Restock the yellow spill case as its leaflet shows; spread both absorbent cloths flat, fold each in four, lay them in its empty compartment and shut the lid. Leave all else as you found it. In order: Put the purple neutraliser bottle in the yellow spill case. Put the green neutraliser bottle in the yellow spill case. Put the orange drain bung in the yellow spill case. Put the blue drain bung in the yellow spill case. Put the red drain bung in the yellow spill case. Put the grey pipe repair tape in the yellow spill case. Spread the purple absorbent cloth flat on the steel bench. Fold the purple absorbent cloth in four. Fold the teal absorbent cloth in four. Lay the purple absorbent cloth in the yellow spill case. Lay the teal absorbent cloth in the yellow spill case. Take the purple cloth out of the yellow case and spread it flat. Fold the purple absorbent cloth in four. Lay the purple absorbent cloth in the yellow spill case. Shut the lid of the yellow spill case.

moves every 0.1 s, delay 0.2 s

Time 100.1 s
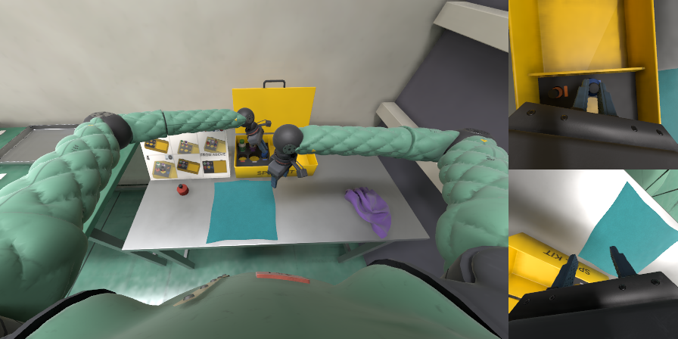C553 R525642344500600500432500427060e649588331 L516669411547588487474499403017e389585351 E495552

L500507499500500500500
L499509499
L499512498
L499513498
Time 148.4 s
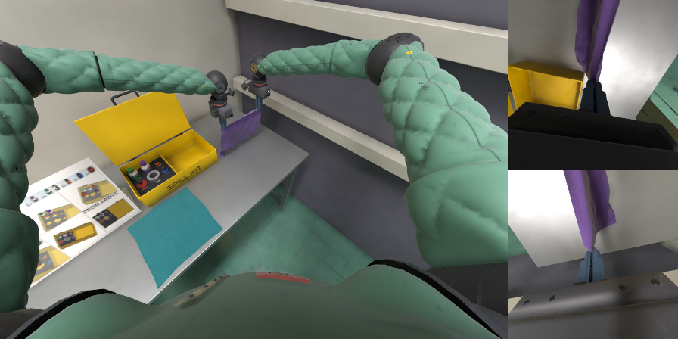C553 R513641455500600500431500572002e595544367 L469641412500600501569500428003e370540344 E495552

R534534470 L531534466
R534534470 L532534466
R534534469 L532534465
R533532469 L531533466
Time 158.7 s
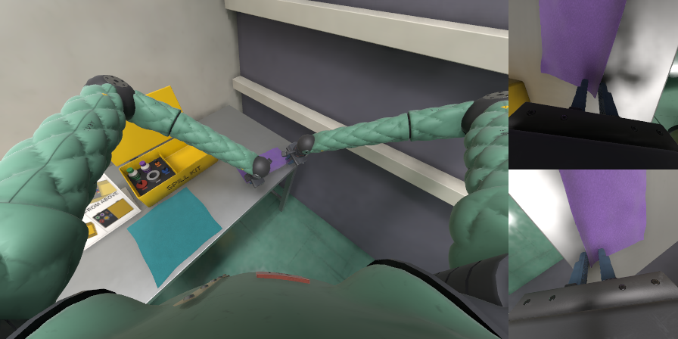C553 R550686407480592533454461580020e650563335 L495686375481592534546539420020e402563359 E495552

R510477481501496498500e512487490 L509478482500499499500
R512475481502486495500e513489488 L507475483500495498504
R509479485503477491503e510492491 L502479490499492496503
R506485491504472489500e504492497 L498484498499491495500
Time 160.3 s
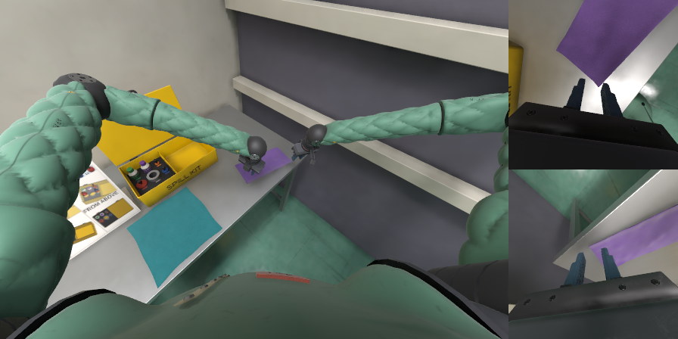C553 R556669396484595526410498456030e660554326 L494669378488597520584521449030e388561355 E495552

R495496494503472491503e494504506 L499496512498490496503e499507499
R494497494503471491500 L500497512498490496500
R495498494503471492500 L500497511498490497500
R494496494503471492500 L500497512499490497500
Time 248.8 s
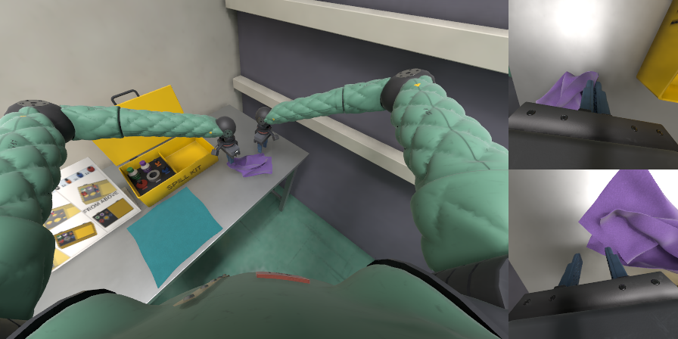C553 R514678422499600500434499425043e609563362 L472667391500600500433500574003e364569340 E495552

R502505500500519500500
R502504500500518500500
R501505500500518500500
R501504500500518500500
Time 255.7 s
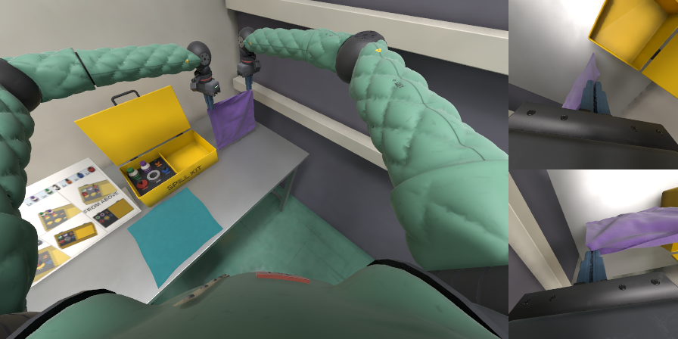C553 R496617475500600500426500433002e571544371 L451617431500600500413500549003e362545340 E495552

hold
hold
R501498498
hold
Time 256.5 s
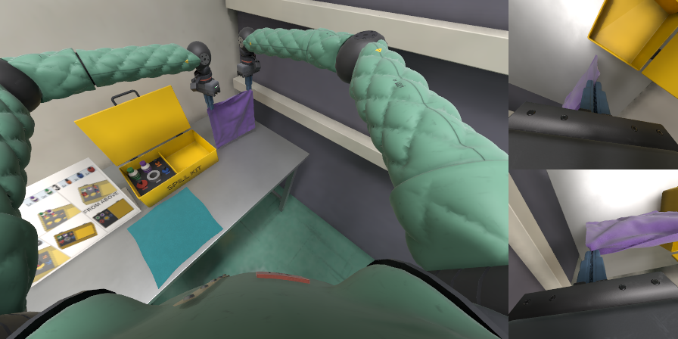C553 R496617474500600500426500433002e571544371 L451617431500600500413500549003e362545340 E495552

hold
hold
hold
hold
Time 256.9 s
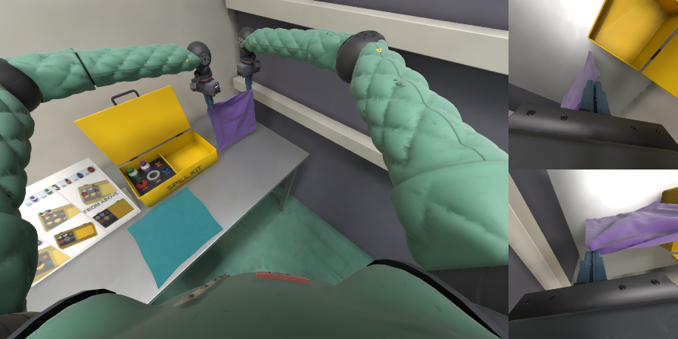C553 R496617474500600500426500433002e571544371 L451617431500600500413500549003e362545340 E495552

hold
hold
hold
hold
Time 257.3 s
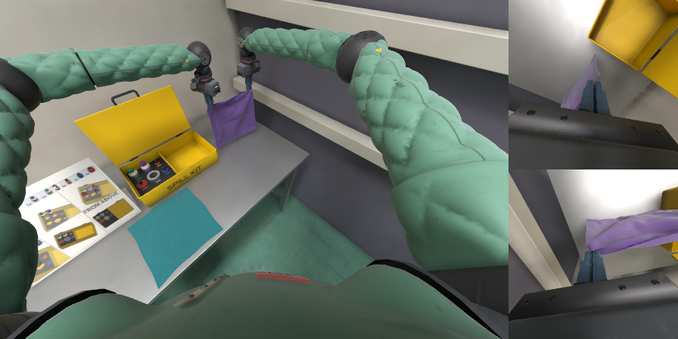C553 R496617474500600500426500433002e571544371 L451617431500600500413500549003e362545340 E495552

hold
hold
hold
hold
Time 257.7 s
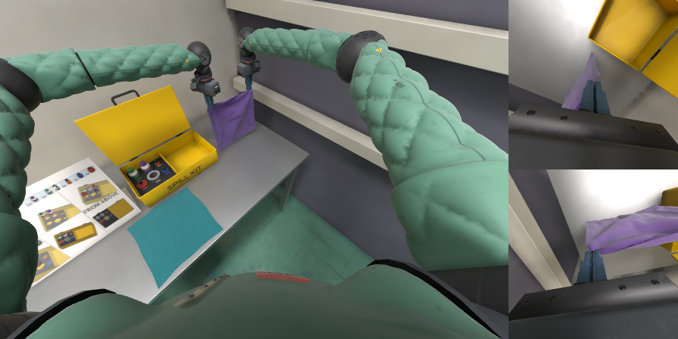C553 R496617474500600500426500433002e571544371 L451617431500600500413500549003e362545340 E495552

R508510493 L507510493500502501500
R515523487 L514523486500503501500
R523532480 L521532478500505500500
R526534475 L525533475500506500500e510518507
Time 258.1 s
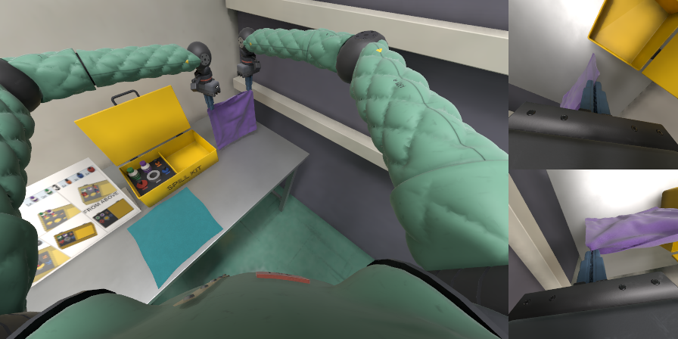C553 R499622472500600500426500433002e576546371 L454622428500600500414500551003e363547341 E495552

R529535472e526518496 L528535471500506500500
R528533471e524516496 L530533471500506500500
R528532470 L529533470500506500500
R529532470 L529533470500506500500
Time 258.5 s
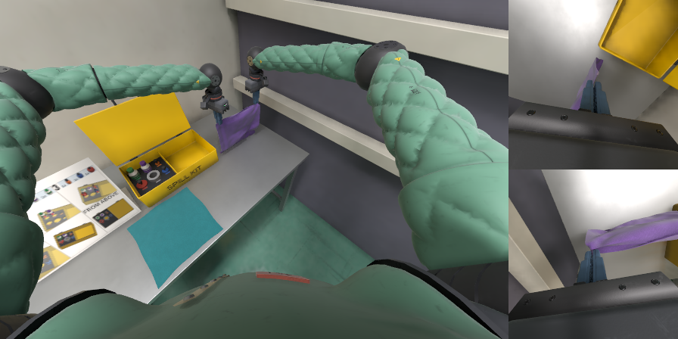C553 R508635463500600500426500433002e592549368 L462635419500600500418499557003e365553342 E495552

R529532471 L528531471500507499500
R529532471 L529532471500507499500
R529532470 L529532470500506500500
R530532470 L529532469500506500500
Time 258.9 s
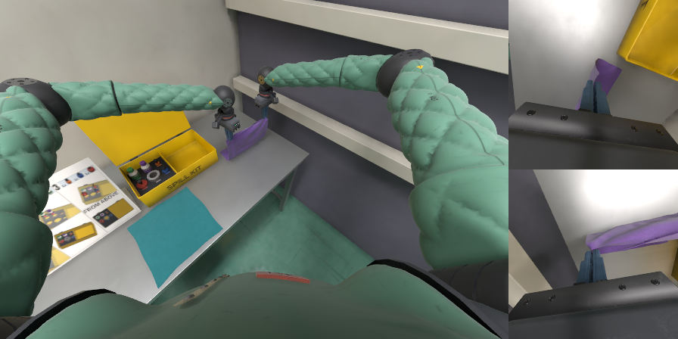C553 R519650451500600501426500433002e607554363 L474649407500600500424500565003e369561345 E495552

R530532469 L530531469500506500500
R529529469 L530531469500506500500
R529528469 L529529470500505500500
R529529469e518514489 L528529469500504500500e525521509
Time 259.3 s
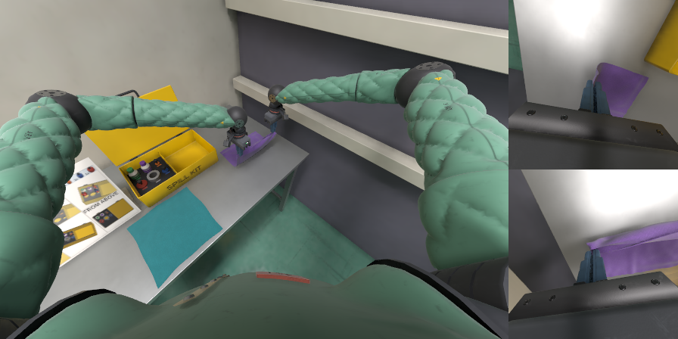C553 R532664438499600500426500433002e620559357 L487663394500600500430500571003e376569348 E495552

R527525472 L526525471500504500500
R524520474 L524521474
R519516478 L519517479500502499500
R515513482 L516513482
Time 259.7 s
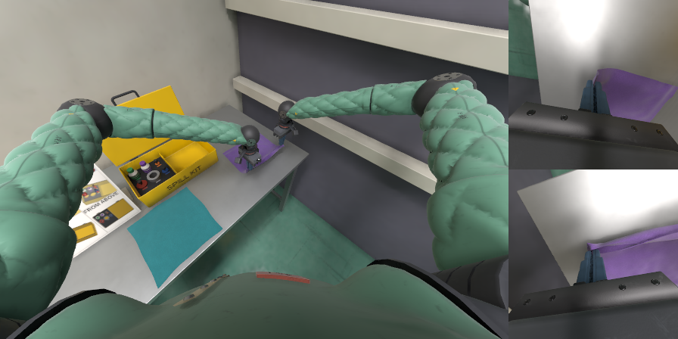C553 R543676426499600500426500433002e631562351 L498676382499600500434499576003e385577351 E495552

R514511485 L514511484500502500500
R513510485 L513510485
R508506490 L508506491
hold
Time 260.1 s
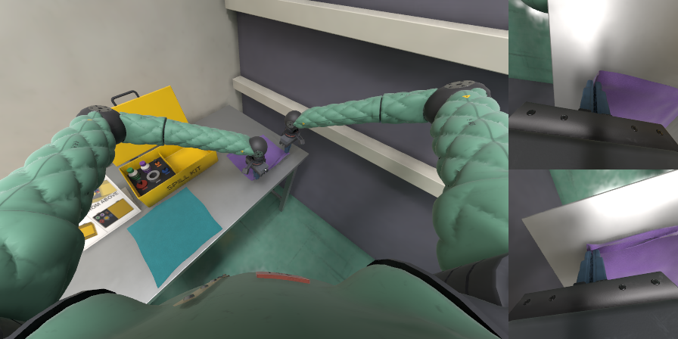C553 R550682419499600500426500433002e636564347 L505682374500600500436500577003e390581352 E495552

R499498499
hold
hold
hold
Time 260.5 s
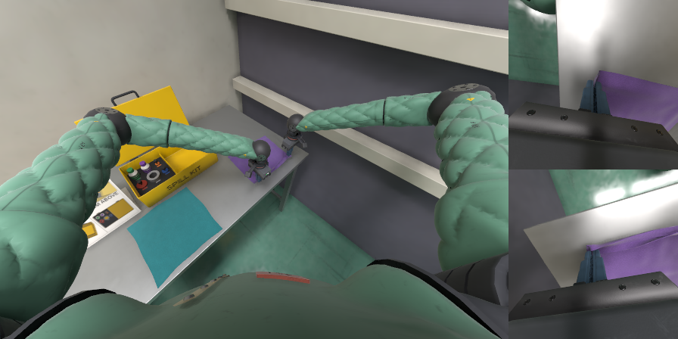C553 R551683417499600500426500433002e637565346 L506683373500600500436500577003e390582352 E495552

L499498498
R499498499
hold
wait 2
R499498498500500499530 L499499499500500500530
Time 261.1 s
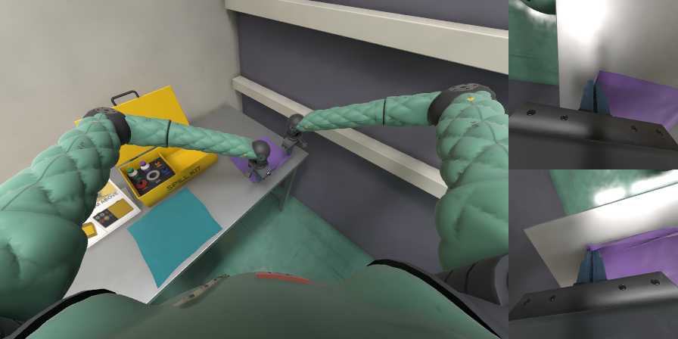C553 R551683417499600500426500433002e637565346 L506683373500600500436500577003e390582352 E495552

hold
R499498499500500500500
hold
hold
hold
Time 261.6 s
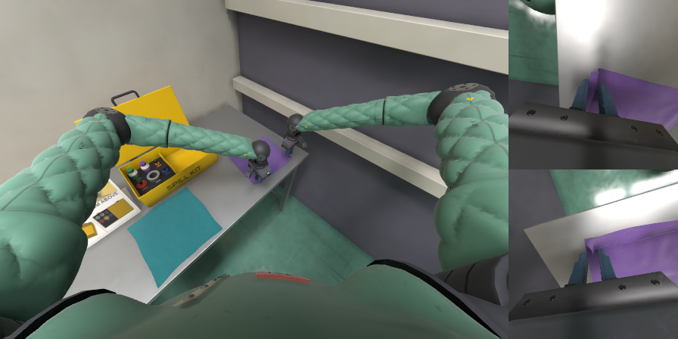C553 R551683417500600500426500433032e637565346 L506683373500600500436500577033e390582352 E495552

R499491499500499500500 L499491499500499500500
R499477499500498500500 L499477499500496500500
R498471499500495500504e499488502 L498471500500489499500
R497475500500490500500 L498475500500479499500
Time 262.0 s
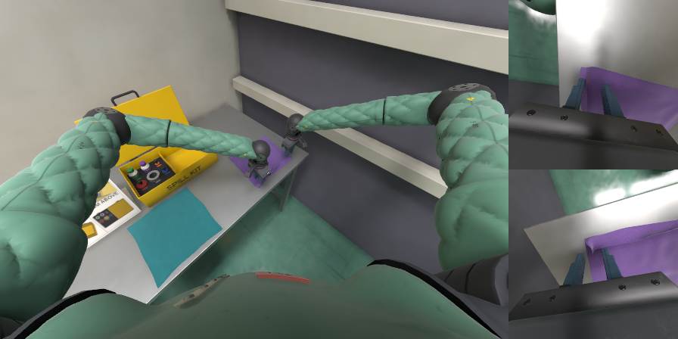C553 R551680417500600500427500432032e638563346 L506680373499600500434500575033e390580352 E495552

R497483501500486500500 L496484501500472500505
R497487503500485500500 L496488502500470500500
R497491502500485499500 L496492502500471500503
R496493502500485499500 L497493502500471500500
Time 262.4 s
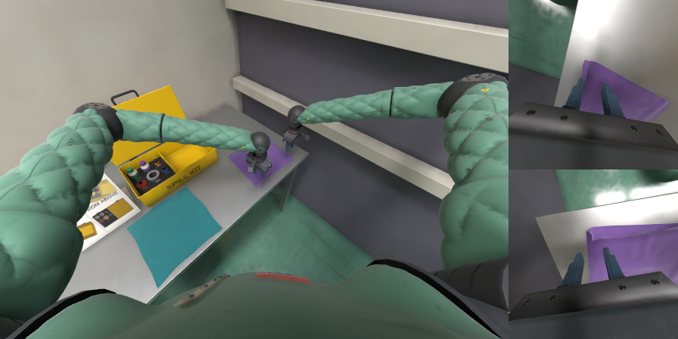C553 R550671418499600500441500420036e638558346 L505671374500600500412500547038e386579352 E495552

R495493502500485500500 L496493503500470500500
R495494503500486500500 L495494503500471500500
R495495504500486500500 L494495503500471500500
R494495504500485500500 L493497504500470500500
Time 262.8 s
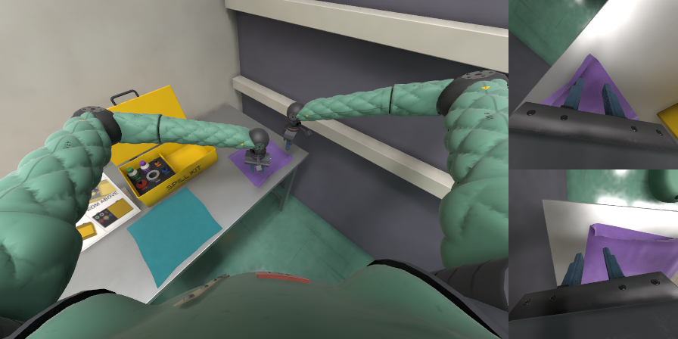C553 R549669419500600500457500410036e637557347 L504669375500600500401500510036e384581350 E495552

R494496504500486500505e486502509 L493497505500471500500
R493496505501486500500 L494496505501471500506
R493496505501485500503 L494497504501471500503
R494498505500485500500 L493499504500471500500
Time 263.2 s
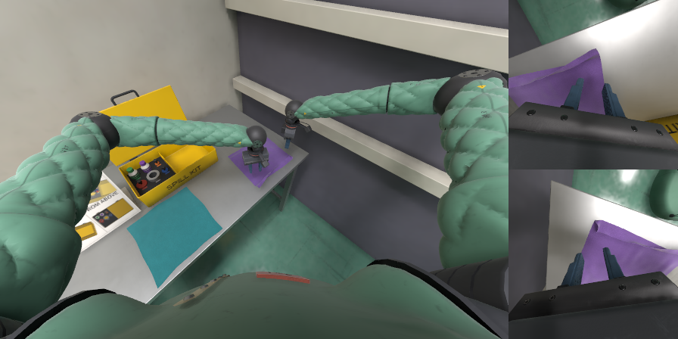C553 R547669422500600500480500402041e634557349 L501669378500600500407500462036e382584348 E495552

R493497506500485500500 L493497506500470500500
R493497506500486500500 L492498506500470500500
R492498505500486500500 L492499505500470500500
R493498505500486500500 L492498505501471500500
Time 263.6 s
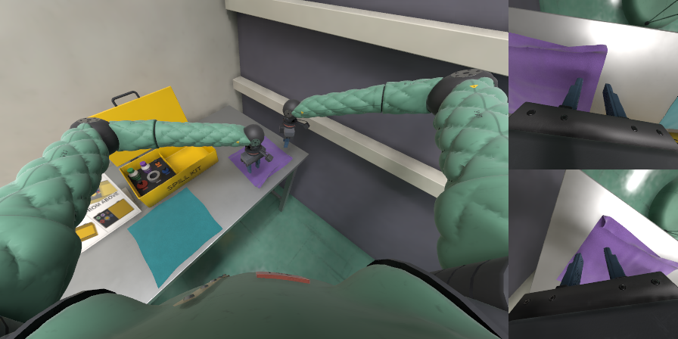C553 R544669425500600500502500400039e632558350 L499669381500600500432500426039e380588346 E495552

R493498505500485500500 L493498505501471500503
R493498506500485500506 L493498505500471500500
R492498506501486500503 L492499505500471500504e499507498
R492498506501486500500e484505509 L492499506500471500500
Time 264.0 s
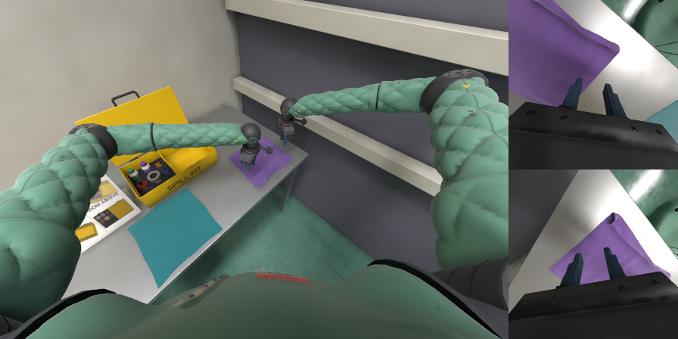C553 R541669428499600500524500403039e629559352 L496669383500600500471500404042e378591344 E495552

R492498506500485499500e483505509 L492498507500471500500
R492498506500486499500e484505508 L492498506500471500500
R492499506500486500500e484508508 L491499506501471500500
R492498507500485500500e482507509 L491499506501471500500
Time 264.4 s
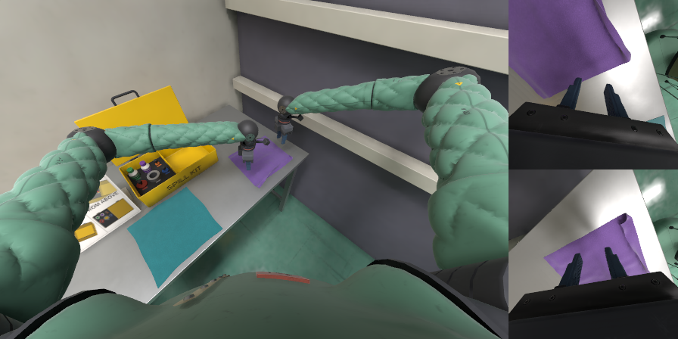C553 R538668431500600500544500410042e625558354 L493668386500600500513500401043e376593342 E495552

R492498507500485500503 L492499506500471500503
R491498507500486500500 L492498507500471500500
R491499508500488500500 L490498508501475500500
R489498509501491500500 L488499509501481500500
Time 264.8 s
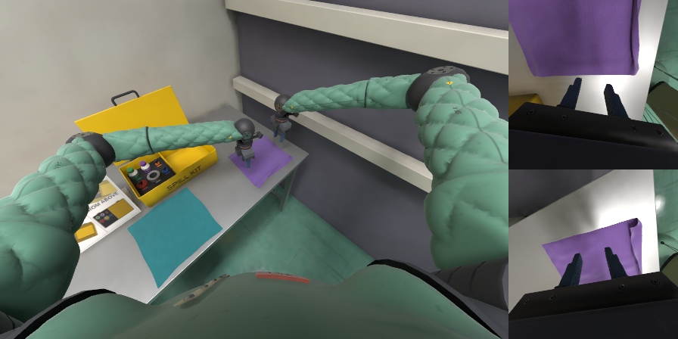C553 R535668435500600499562500422045e621559357 L490668390500600500554500416046e375596340 E495552

R491498508501494500500 L490499507500488500500
hold
R498498500 L498498500
hold
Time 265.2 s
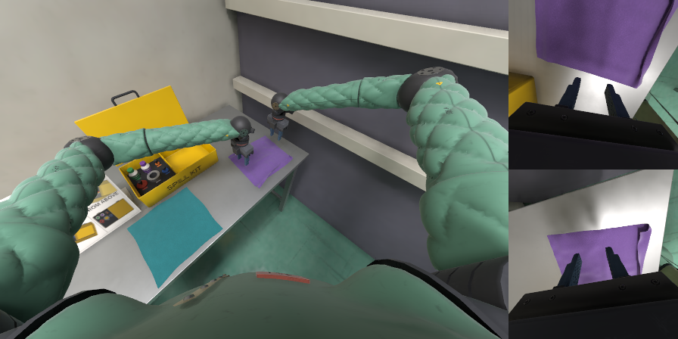C553 R532668438500600500570500428045e618560358 L486668393500600500569500428046e373597338 E495552

hold
R503513497500502500500 L502514501500502500500
R507528495500504500500 L503530503500504500500
R509536494500505500500 L503537504500504500500
